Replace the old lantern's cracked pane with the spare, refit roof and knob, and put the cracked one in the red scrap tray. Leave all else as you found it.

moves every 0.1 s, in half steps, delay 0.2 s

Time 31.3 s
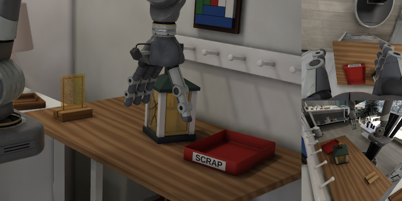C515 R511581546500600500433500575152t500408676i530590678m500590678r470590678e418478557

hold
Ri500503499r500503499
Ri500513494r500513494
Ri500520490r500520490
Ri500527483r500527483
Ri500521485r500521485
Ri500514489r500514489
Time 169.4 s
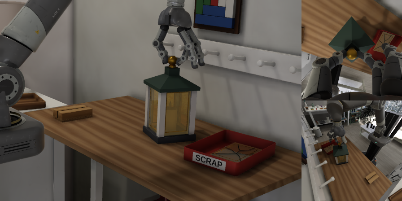C515 R522572666500600500580500440027t500474675i530595676m500524678r470594676e449499600

R500498503500600500500
R500498503500600500500
R502498501500602500500
R502498501501602498500
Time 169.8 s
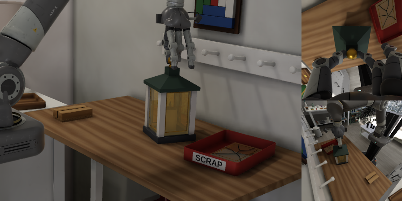C515 R522572666500600500505500400027t500474675i530595676m500524678r470594676e446499603

R502498501501602498500
R502498501500602500500
R500498500500602500500e493504512
R500498500500600500500
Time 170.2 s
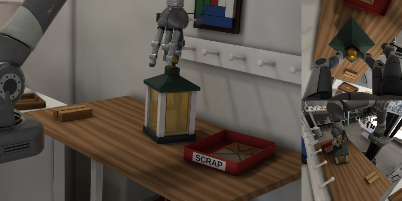C515 R522572666500600500439500420027t500474675i530595676m500524678r470594676e443500607

R501498498500590500500
R500498500501574498500
R498498499501542498500
R498498499500514500500
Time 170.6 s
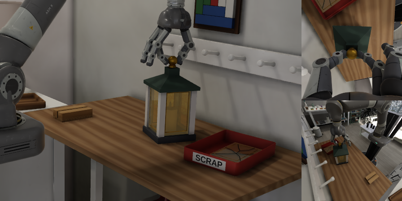C515 R523572666500600500403500477027t500474675i530595676m500524678r470594676e441501610

hold
hold
hold
R498498499500492500500t500510497m500485495
R498498499500486500500t500503499m500495498
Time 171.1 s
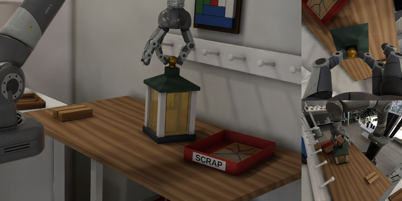C515 R523572666500600500401500483027t500474675i530595676m500524678r470594676e441501610

R500498500500484500500t500499500m500501500
R500498500500480500500t500498500m500502500
R500500500500460500500t500497500m500503500
R500500497500436500500t500497500m500503500
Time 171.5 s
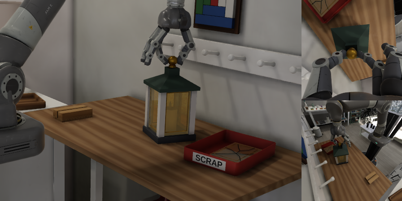C515 R523572666500600500404500473031t500472676i530595676m500526678r470594676e442501610

R500500497500414500500i500502499r500502499
R500500500500402500500t500498500i500514493m500502500r500515492
R500500500500398500500i500517491r500517491
R500498500500398500500i500520488m500501500r500516490
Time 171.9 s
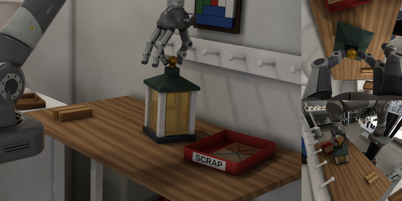C515 R522572666500600500432500427037t500469676i530596675m500529678r470595676e444500607

R500498500500398500500t500499500i500517488r500515490
R500500500500398500500i500512491r500512491
R500500500500398500500i500507494r500510493
R500500500500398500500
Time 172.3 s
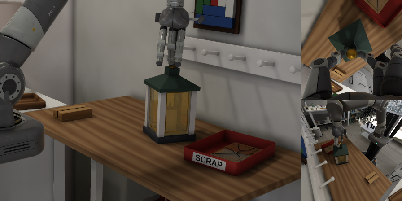C515 R522571666500600499505499400039t500468676i530619661m500530678r470617663e446499604

R500500500500400500500r500503497
R500500500500402500500i500501499
R500500500499404502500r500501499e516500482
R500500500499404502500
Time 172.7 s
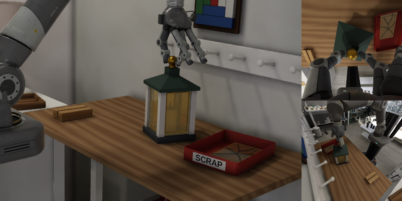C515 R523572666501600500580499441039t500468676i530624657m500530678r470624657e448499601

R501500498502402501500
R500500500500402500500
R498498499500404500500
R500500500499404502500
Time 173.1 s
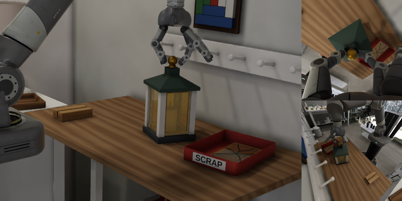C515 R523572666501600500600499503039t500468676i530624657m500530678r470625657e451499597

R501500498500402500500
R500500500500402500500
R498500499500402500500
R500500500500404500500
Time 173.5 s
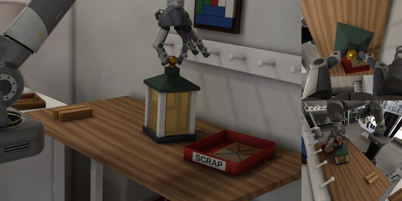C515 R522571666500600500563500577039t500468676i530624657m500530678r470625657e454499595

R500500500500404500500
R501500498498402499500
R500500500498402499500
R500500500499404502500
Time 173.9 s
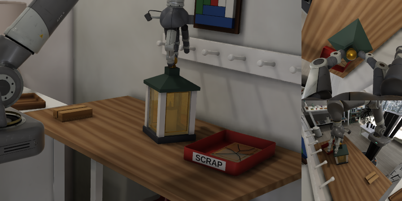C515 R522572666501600500493500600039t500468676i530624657m500530678r470625657e456500593

R500500500499404502500
R500500500500402500500
R500500500500402500500e515506487
R500500500500404500500
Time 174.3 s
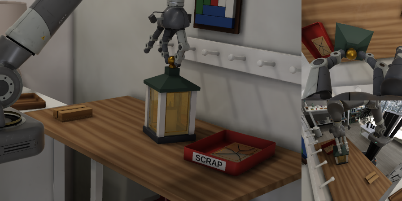C515 R523572666500600500433500574039t500468676i530624657m500530678r470625657e458501591

R500500500500406500500
R500500500500414500500
R500500500500428500500
R500500500498458499500
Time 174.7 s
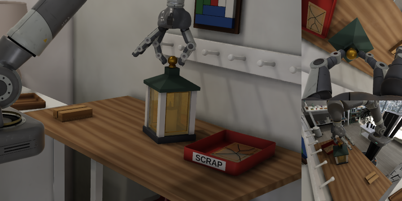C515 R522572666500600500400500509039t500468676i530624657m500530678r470625657e461502589

R500500500
hold
hold
R500500500500506500500t500504500m500496500
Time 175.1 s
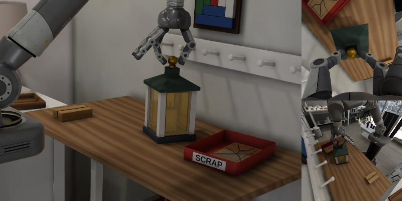C515 R522572666501600500402501482039t500468676i530624657m500530678r470625657e461502588

R500500500500512500500t500505500m500495500
R500500500500516500500t500505500m500495500
R500500500502522501500t500501500m500499500
R500498500502542501500t500510497i500497503m500484495r500496503
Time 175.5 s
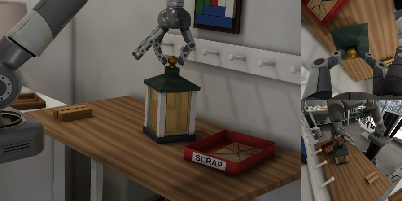C515 R523572666501600500400501490032t500471676i530624657m500526678r470625657e461502589

R500498500500564500500t500520492i500493506m500469487r500493506
R500500500500582500500t500524490i500493506m500465483r500492506
R500498500500592500500t500520492i500492506m500471487r500492506
R498498499500596500500t500520493i500492506m500472488r500492506
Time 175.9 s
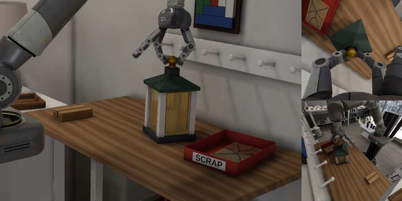C515 R523572666500600500404500528027t500473675i530620661m500523677r470620661e460501590

R498498499500598500500t500518494i500492506m500473489r500492505
R498498499500598500500i500492505m500474489r500492505e492496504
R497498500500598500500t500517494i500492505m500475490r500492505
R497498500500598500500i500492505r500492504
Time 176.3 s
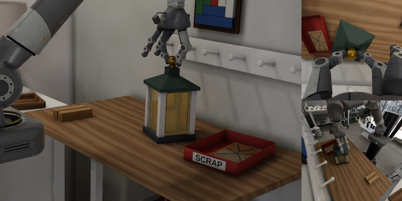C515 R523572666500600500449500586027t500473675i530611668m500523677r470610668e457501592

R497498500500598500500i500492505r500492504
R497498500500596500500i500494503m500476491r500493504
R497498500500596500500i500497501
R497498500501598498500t500517495i500498501r500496503
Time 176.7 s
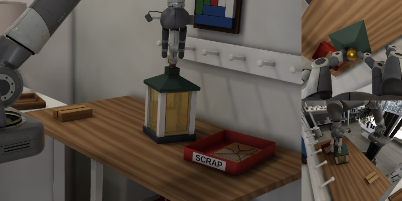C515 R523572666500600500531500595027t500473675i530600674m500523677r470600673e455500594

R496498502501598498500i500497501r500496502
R496498502500598500500
R498498503500598500500t500515495m500477491
R498498503500596500500t500513495i500498501m500480492
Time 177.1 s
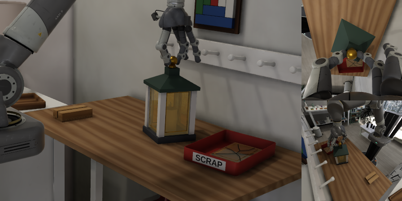C515 R523572666501600500588500547027t500474676i530596676m500524678r470595676e452499597

R498498503500596500500t500512496m500481493
R498498503500598500500m500482493e494502508
R499498502500598500500m500482494
R500498503500598500500
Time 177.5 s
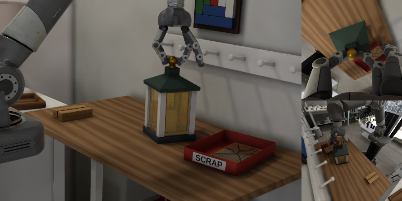C515 R523572666500600499599499483027t500473676i530595676m500524678r470594676e450499599

R500498503501596498500
R500498503501598498500
R500500503500600500500
R500500503500602500500
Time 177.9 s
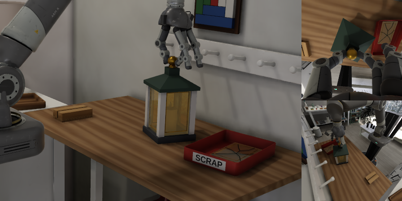C515 R522572666500600500551500414027t500474675i530595677m500524678r470594676e447499602

R502498501501602498500t500511497m500483494
R502498501501602498500
R500500500500602500500t500510497
R500500500500602500500
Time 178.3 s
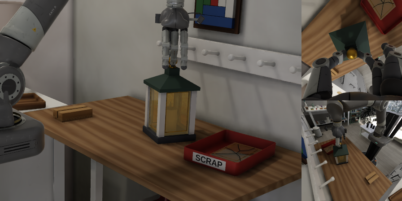C515 R522572666501600500485500401027t500474676i530595677m500524678r470594676e445499605

R500500500500602500500t500509497m500484495
R500500500500600500500m500485495
R500500500500590500500e493502509
R500498500500574500500
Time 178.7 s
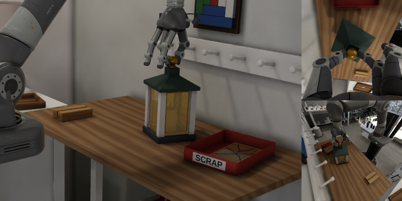C515 R522572666500600500419500442028t500473676i530595677m500524678r470594676e442500609

R500498500500542500500
hold
hold
hold
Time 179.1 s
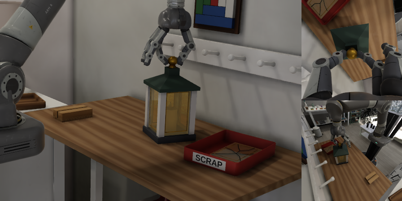C515 R523572666500600500401500483028t500473676i530595677m500524678r470594676e441501610

hold
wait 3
R498498499500494500500t500505499m500492498
R498498499500488500500t500501500m500499500
R498498499500484500500t500499500m500502500
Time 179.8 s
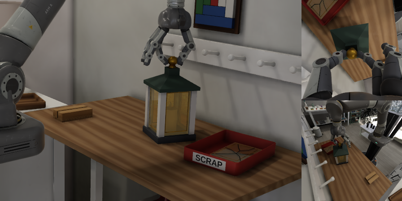C515 R523572666500600500402500479028t500473676i530595677m500524678r470594676e442501610

R500498500500480500500t500498500m500503500
R500498500500460500500t500497500m500504500
R500500500500434500500t500497500
R500500500500414500500
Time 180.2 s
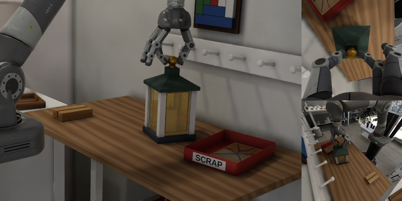C515 R523571666500600500408500461034t500470676i530595677m500527678r470594676e442500609

R500500500500402500500i500515492m500502500r500515492
R500500500500398500500i500517491r500520489
R501500498500400500500i500517490r500520488
R500500500500402500500i500515489r500516488
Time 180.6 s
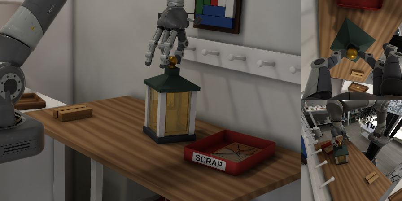C515 R522572666500600499457500410039t500468676i530606671m500530678r470606670e444500606

R500498500500402500500i500512490r500511491
R498498499500402500500i500510492r500508494
R498500499500402500500
R500502500500402500500
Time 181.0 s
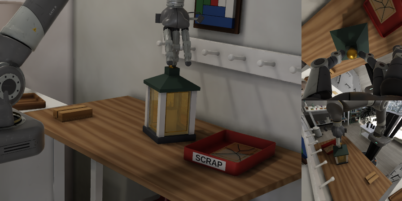C515 R522571666501600500541499409039t500468676i530624658m500530678r470624657e446499603

R500500500499400502500
R500500500499400502500
R500500500500402500500
R500500500500402500500
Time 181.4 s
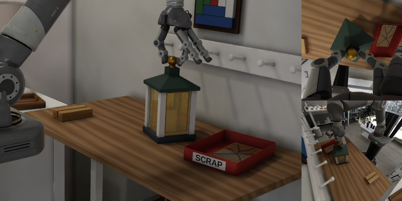C515 R522572666501600499589499455039t500468676i530625657m500531678r470625657e449499600

R500500500499402502500
R500500500499402502500
R501500498500402500500e516502482
R500498497500402500500
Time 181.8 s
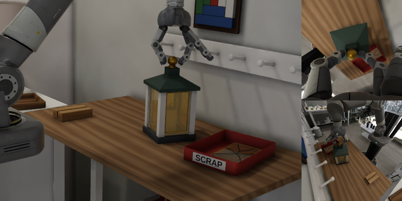C515 R522572666500600499596500529039t500468676i530624657m500531678r470624657e451499598

R500498497500402500500
R499500502499400502500
R500500500499402502500
R502500501500404500500
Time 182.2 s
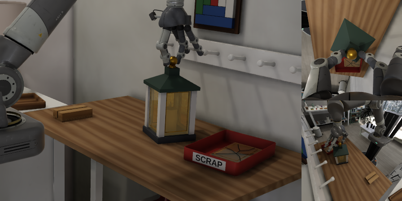C515 R522571666500600500548500588039t500468676i530624657m500531678r470624657e454500595

R501500498500414500500
R500500500500430500500
R500500500500462500500
hold
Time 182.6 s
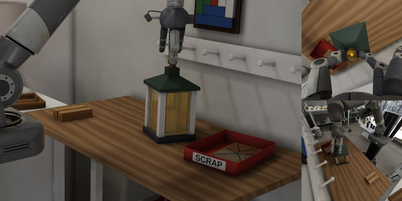C515 R523572666500600500484500599039t500468676i530624657m500531678r470624657e456500593

R500500500500500500500
hold
R500500500t500506500m500494500
R500500500500506500500
R500500500500514500500m500494500
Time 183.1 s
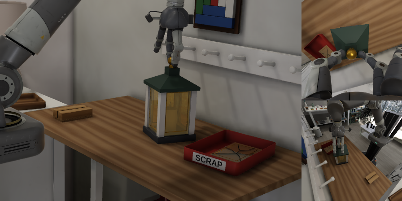C515 R523572666500600500479500598037t500469676i530624657m500529678r470624657e456500593

R499500502500516500500t500503499m500497499
R499500502500522500500t500504498i500496503m500495498r500496503
R499500502500540500500i500493506r500493506
R499498502500562500500i500493506r500493506
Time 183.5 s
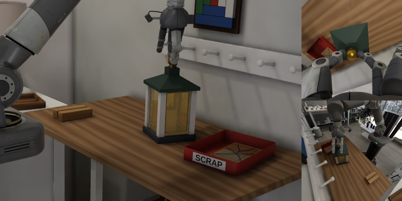C515 R523572666500600500497500600030t500472676i530622660m500525678r470622659e456500593

R499498502500580500500i500492506r500492506
R497498500500590500500m500497499r500493505
R498498499501594498500
R499498502501596498500t500505499i500495503m500495499r500495504
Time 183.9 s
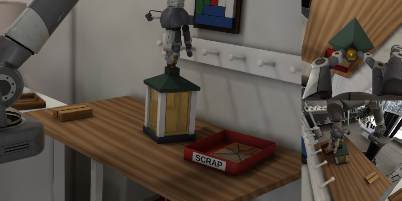C515 R523572666500600499549501587030t500472676i530613666m500525678r470614666e454500595

R499498502500596500500i500494504r500495503
R500498500500594500500
R500498500501594498500i500496502m500494498r500500499e495498503
R500498500501596498500r500498501
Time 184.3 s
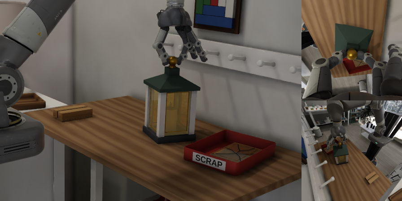C515 R522572666500600499597500523030t500473676i530607670m500526678r470607670e451499598

R500500500502596501500
R500500500502594501500
R500498500500594500500
R498498499500596500500
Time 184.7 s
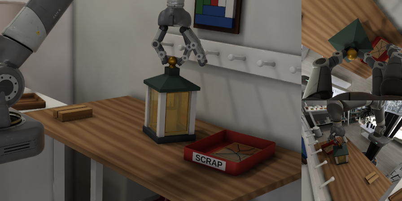C515 R523572666500600500591500459030t500473676i530605671m500526678r470606671e450499599

R497500500500596500500
R498498499500592500500
R500498500500582500500
R500500500500566500500
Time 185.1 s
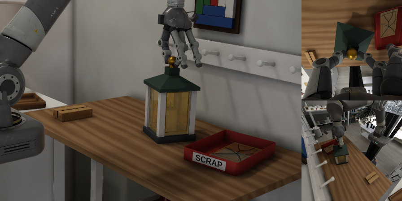C515 R522572666500600500540500408030t500473676i530606671m500526678r470606671e447499602

R500500500500536500500
hold
hold
Rt500502499m500496499
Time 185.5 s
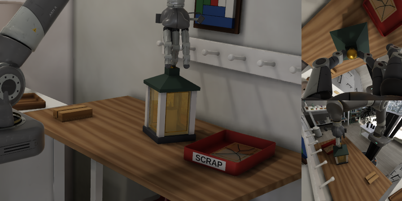C515 R523572666500600500510500401030t500473676i530606671m500526678r470606671e446499603

Rt500501500m500499500
Rt500499500m500501500
Rt500498500m500502500
Rt500496500m500503500
Rm500503500
Rt500497500i500503498m500501500r500503498
Ri500511493r500511493
Ri500514490r500514490
